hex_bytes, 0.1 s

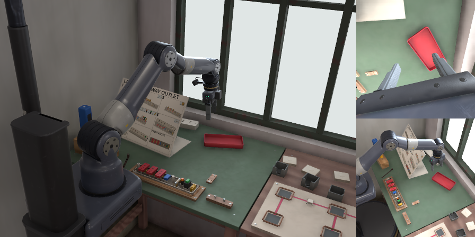R 171 713 1482, 8 100 -3, 37 0 93, 74. Base. Camera 882, 1 45 89, 100 -3 0

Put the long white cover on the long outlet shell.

7FE8068058008008005329128797FD
